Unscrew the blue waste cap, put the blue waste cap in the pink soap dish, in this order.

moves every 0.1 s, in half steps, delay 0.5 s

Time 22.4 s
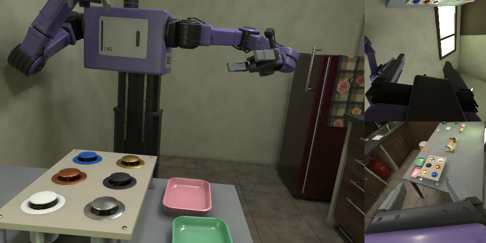C514 R431473464540550423411500454094e366517497 L542503457422507438556463425094e569479570

hold
L491504494495500488500
L479510485483500467496
L459518472471504440500
L444526460459508414497
L432532451449518393500
L425536443444526380496
L420538440443538375500
L418538439446548374497
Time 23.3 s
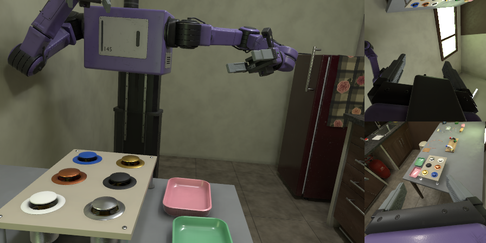C514 R431473464540550423411500454094e366517497 L541504456422511438552455427090e569479570

L418536439450558375500
L417536441453568378497
L416534439456576383500
L416534439461584386497
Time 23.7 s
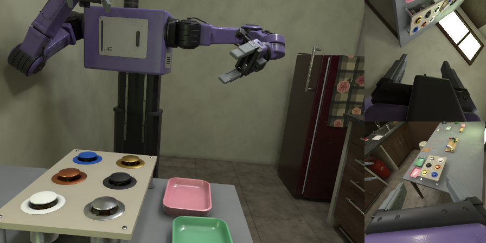C514 R431473464540550423411500454094e366517497 L530509448430537439508419442083e571477566

L418534437464590391500
L418534437470596394497
L416532437472604401500
L414532436478610404497
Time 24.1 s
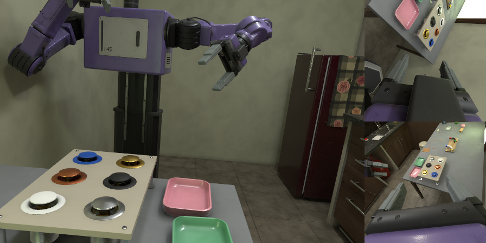C514 R431473464540550423411500454094e366517497 L517516439446564445438425475077e574471550

L412532436480616411500
L412534436483620416497e408558353
L410536437486624423500e400546369
L410538439490628428497e389542381
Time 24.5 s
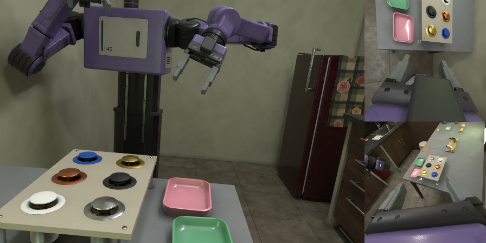C514 R431473464540550423411500454094e366517497 L504521429463581454407474527071e575479525

L410540439497632434500e381534394
L409542441504636439500e375524404
L411544444511638447500e365516412
L410546446517640453500e354512424
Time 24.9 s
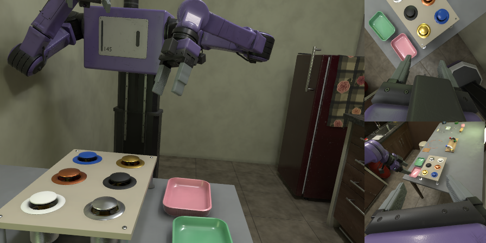C514 R431473464540550423411500454094e366517497 L490526419479590463441518578065e564490499

L414550449520642460500e345508434
L416556449522642466497e334504448
L420560454521638474497e338502465
L430564459519630482497e341494479
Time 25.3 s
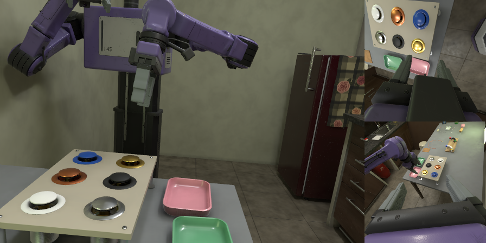C514 R431473464540550423411500454094e366517497 L476533409489596473516528595062e546496481

L444562468513614489500e366496493
L460556476508594494500
L477542486503566497500
L489526493
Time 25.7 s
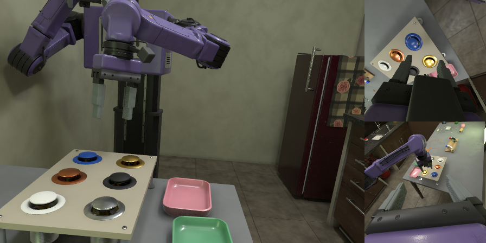C514 R431473464540550423411500454094e366517497 L462541401496599490582508557059e522498470

L497512497500516500500
hold
hold
hold
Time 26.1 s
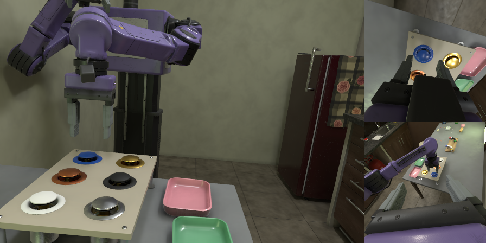C514 R431473464540550423411500454094e366517497 L453550395500600500600500499059e498497467

L500514500500500500495
L500526498500500500491
L502538499
L501538496500500500496
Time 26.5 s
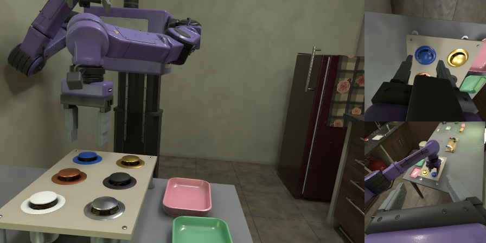C514 R431473464540550423411500454094e366517497 L452552395500600500599500488059e494496468

L500534498
L500526498
hold
hold
L500502500
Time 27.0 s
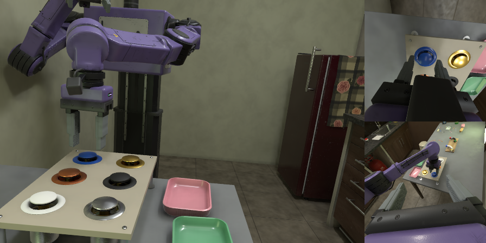C514 R431473464540550423411500454094e366517497 L452555395500600500599500488050e493497468

L500500500500500500482
hold
hold
hold
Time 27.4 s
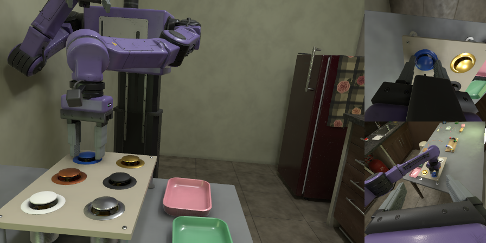C514 R431473464540550423411500454094e366517497 L452560394500600500599500488046e491498469

hold
hold
L500498500500454500500
L500498500500406500500
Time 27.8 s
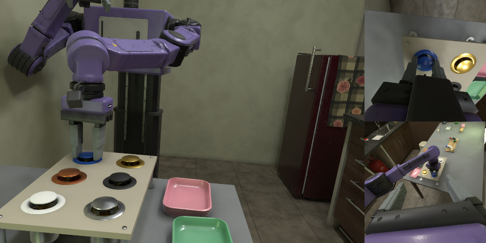C514 R431473464540550423411500454094e366517497 L452560394500600500599500488037e491498469

L500498500500366500500e501500502
L500498500500352500500
L500498500500348500500
L500498500500348500500e501502502
L500498500500348500500
L500498500500348500500
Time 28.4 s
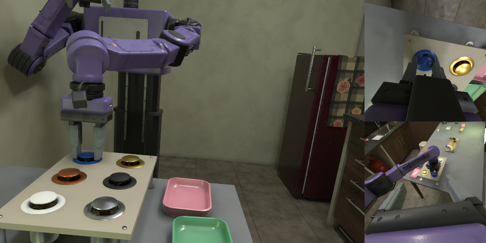C514 R431473464540550423411500454094e366517497 L452560394500600500600500506037e491498469

L500498500500348500500
L500498500500348500500e502502500
L500498500500348500500
L500498500500348500500
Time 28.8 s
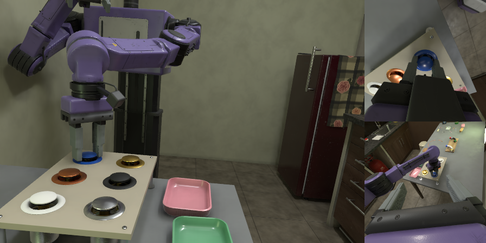C514 R431473464540550423411500454094e366517497 L452560394500600500564500577037e491498468

L500498500500348500500
L500498500500348500500
L500498500500348500500e500500500
L500498500500348500500
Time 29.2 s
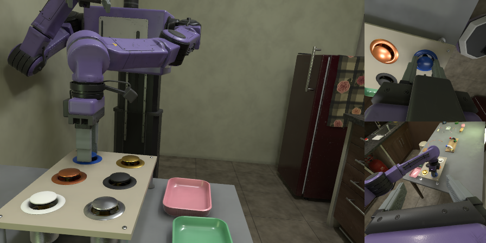C514 R431473464540550423411500454094e366517497 L452560394500600500486500599037e491498468

L500498500500348500500
L500498500500348500500
L500498500500348500500e500502502
L500498500500348500500
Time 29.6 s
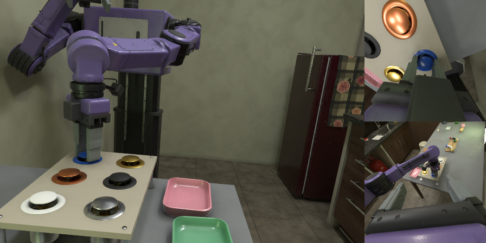C514 R431473464540550423411500454094e366517497 L452560394500600500417500556037e491497468

L500498500500348500500
L500498500500352500500
L500496500500378500500
L500492500500410500500
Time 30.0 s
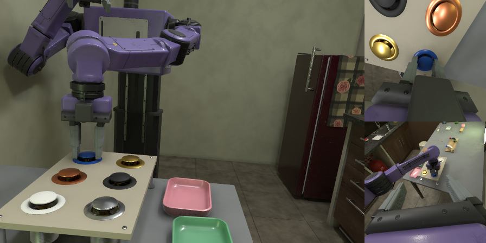C514 R431473464540550423411500454094e366517497 L452560394500600500403500477037e491497468

L500492500500448500500
L500492500500474500500
hold
hold
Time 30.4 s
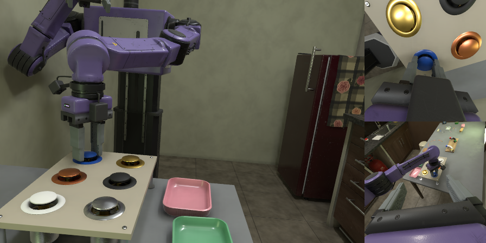C514 R431473464540550423411500454094e366517497 L452560394500600500451500413037e491497468

hold
hold
L500496500500502500510
L500500500500508500509
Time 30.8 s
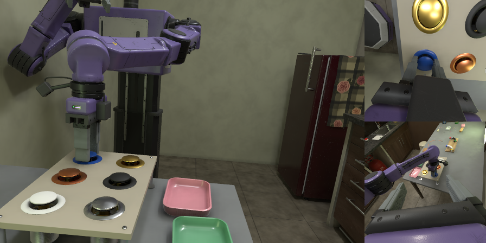C514 R431473464540550423411500454094e366517497 L452560394500600500489500401037e492497468

L500502502500548500500e496506501
L500504502500592500500
L500502500500628500500
L500500500500644500500
L500500500500650500500e497506503
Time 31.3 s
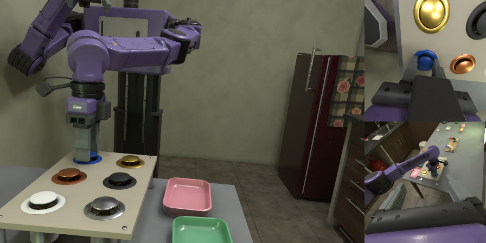C514 R431473464540550423411500454094e366517497 L452560394500600500491500400045e492496468

L500500502500652500500
L500500502500652500500
L500500500500652500500
L502500500500652500500
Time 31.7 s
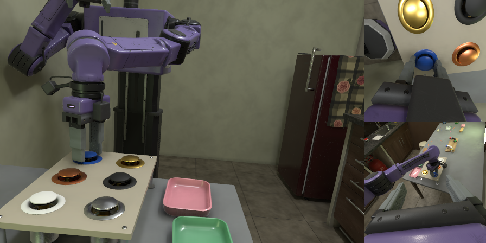C514 R431473464540550423411500454094e366517497 L452560394500600500455500411046e492497468

L500500500500652500500e497504503
L500500500498652500500
L500500500498652500500
L500500500499652498500
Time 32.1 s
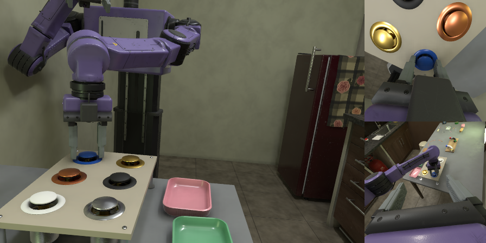C514 R431473464540550423411500454094e366517497 L452560394500600500404500473046e492497468

L500500500500652498500
L500500500500652498500e493502503
L500500500500652500500
L500500500500652500500
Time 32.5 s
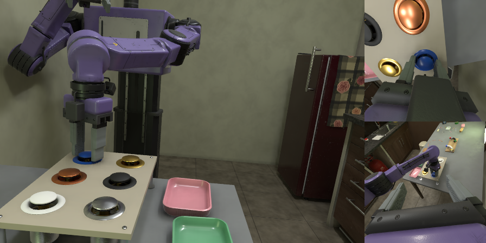C514 R431473464540550423411500454094e366517497 L452560394499600500415499553046e492498468

L502500500500652500500
L500498500500652500500e498504501
L500498500500652500500
L500500500500652500500
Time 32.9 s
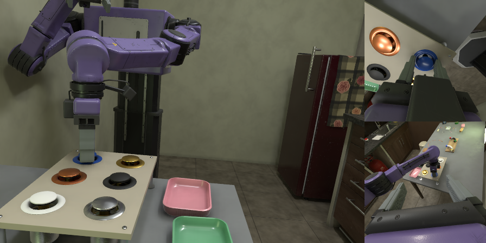C514 R431473464540550423411500454094e366517497 L452560394500600500482500598046e491497468

L500500500500652500500
L500500500500652500500
L500500500500646500500e500504502
L500500500500622500500
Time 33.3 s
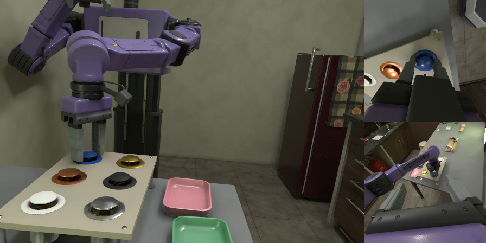C514 R431473464540550423411500454094e366517497 L453560394500600500561500579046e492498468

L500500500500590500500
L500498500500552500500
hold
hold
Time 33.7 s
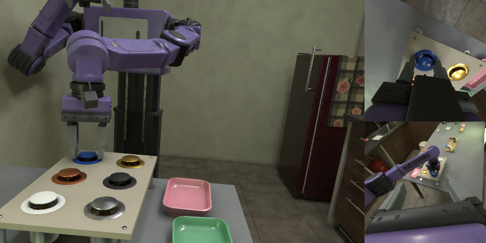C514 R431473464540550423411500454094e366517497 L452560394500600500600500508046e491498468

L500500500500502500482
hold
hold
hold
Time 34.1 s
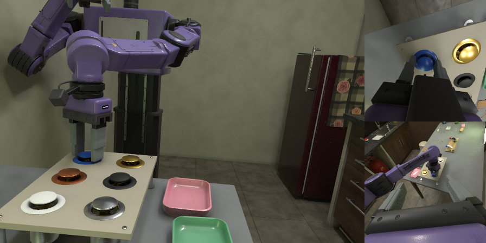C514 R431473464540550423411500454094e366517497 L452560394500600500588500452046e491498469

L500500500500492500500
L500500500500454500500
L500500500500408500500
L500500500500372500500e501500502
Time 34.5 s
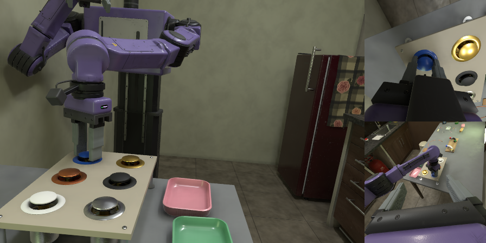C514 R431473464540550423411500454094e366517497 L452560394500600500586500449037e491498469

L500500500500356500500
L500500500500350500500
L500500500500348500500e503502503
L500500500500348500500
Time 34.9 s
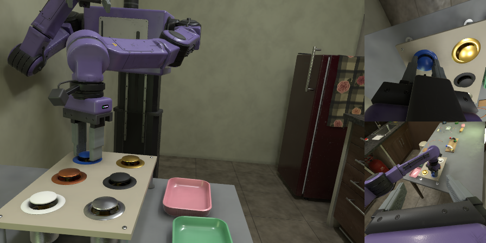C514 R431473464540550423411500454094e366517497 L452560394500600500591500459037e491498469

L500500500500348500500
L500500500500348500500
L500500500500348500500e500502500
L500500500500348500500
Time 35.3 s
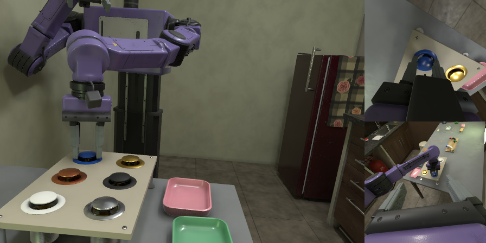C514 R431473464540550423411500454094e366517497 L452560394500600500594500535037e491498469

L500500500500348500500
L500500500500348500500
L500500500500348500500e500500500
L502500500500348500500
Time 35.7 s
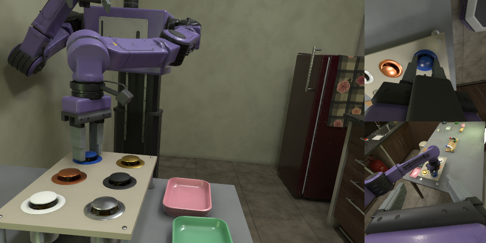C514 R431473464540550423411500454094e366517497 L452560394500600500537500593037e491498468

L500500500500348500500
L500500500500348500500
L500500502500348500500e498502500
L500500502500348500500
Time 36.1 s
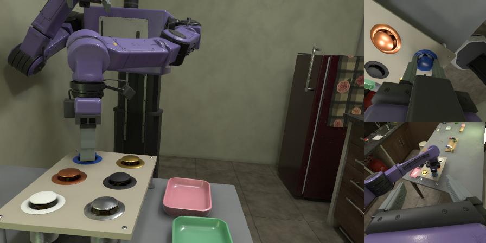C514 R431473464540550423411500454094e366517497 L452560394500600500457500590037e491497468

L500500502500348500500
L500500502500348500500
L500500502500348500500e500500500
L500500502500348500500
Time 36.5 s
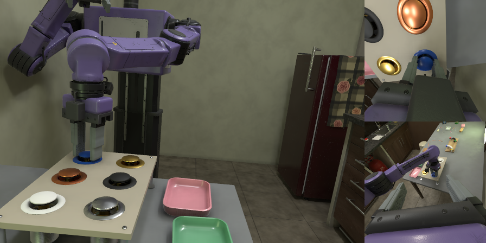C514 R431473464540550423411500454094e366517497 L452560394500600500404500528037e492497468

L500500502500352500500
L500496502500378500500
L500494502500410500500
L500494500500448500500
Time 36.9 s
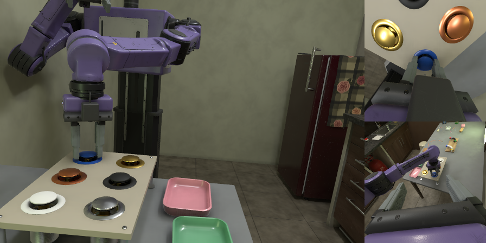C514 R431473464540550423411500454094e366517497 L452560394500600500415500448037e492497468

hold
hold
hold
hold
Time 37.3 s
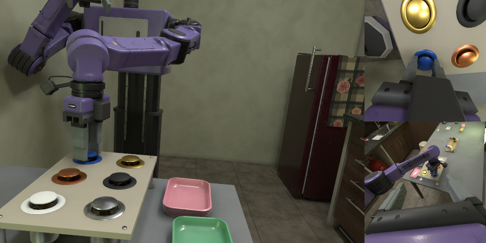C514 R431473464540550423411500454094e366517497 L453560394500600500474500403037e492497468

L500498500500500500510
L500502502500506500509
L500506502500546500500e497510503
L500508502500590500500
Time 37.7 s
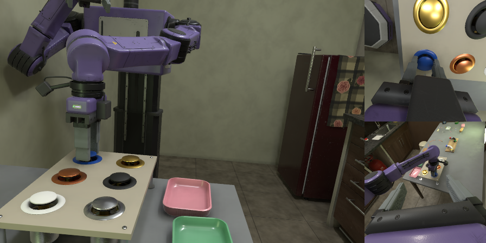C514 R431473464540550423411500454094e366517497 L453560394500600500490500400037e492496468

R500500500 L500504500500628500500
L500500500500644500500
L500500500500650500500e498504501
L500498500500652500500
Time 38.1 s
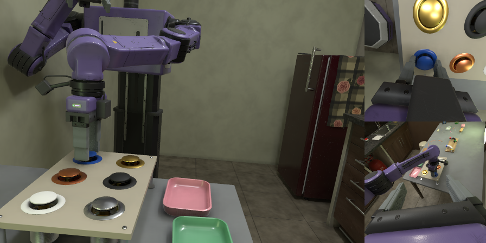C514 R431473464540550423411500454094e366517497 L452560394500600500488500401046e492496468

L500500500500652500500
L500500500500652500500
L500500500500652500500e498504501
L500500502500652500500
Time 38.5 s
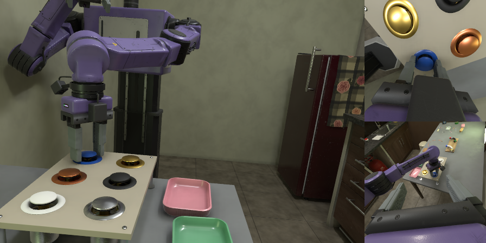C514 R431473464540550423411500454094e366517497 L452560394500600500430500428046e492497468

L500500502500652498500
L500500500500652498500
L500500500500652500500e496502501
L500500500500652500500
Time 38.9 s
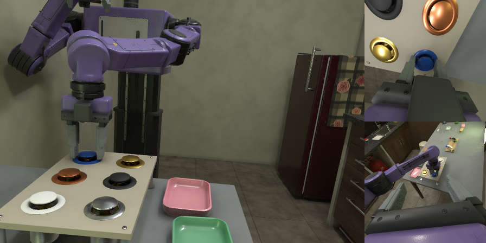C514 R431473464540550423411500454094e366517497 L452560394500600500400500504046e492497468

L500500500500652500500
L502498500500652500500
L502498500500652500500e502504500
L500500500500652500500
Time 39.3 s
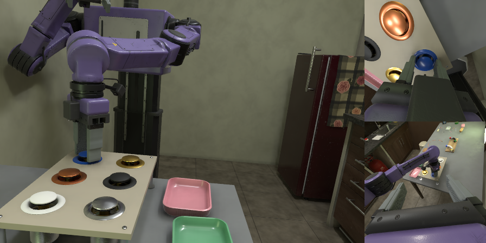C514 R431473464540550423411500454094e366517497 L452560394500600500436500577046e491497468

L500500500500652500500
L500500500498652500500
L500500500498652500500e502506499
L500500500500652500500
